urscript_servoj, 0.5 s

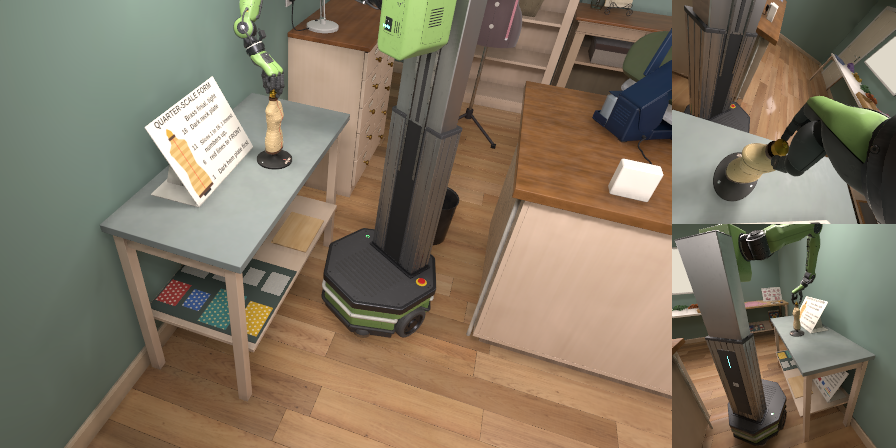R joints -58 134 102 42 37, 376 -293 1057, 1 1 -100, -30 95 0, 17, tips 16 25 123, 15 68 125, 7 45 69, -11 42 61. Torso joints 861. Base. Camera 1222 1090 1811, -50 -59 -64, -79 61 6
servoj([-1.0155, 2.3468, 1.7879, 0.7259, 0.6492])
rq_move(211)
set_thumb([0.016, 0.025, 0.123])
set_index([0.015, 0.068, 0.125])
set_middle([0.007, 0.045, 0.069])
set_ring([-0.011, 0.042, 0.061])
set_torso([0.861])
set_base([0.000, 0.000, 0.0000])

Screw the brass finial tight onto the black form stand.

servoj([-1.0148, 2.3425, 1.7902, 0.7226, 0.6483])
rq_move(208)
set_thumb([0.015, 0.024, 0.125])
set_index([0.015, 0.069, 0.125])
set_middle([0.007, 0.045, 0.071])
set_ring([-0.010, 0.041, 0.065])
set_base([0.000, 0.000, -0.0005])
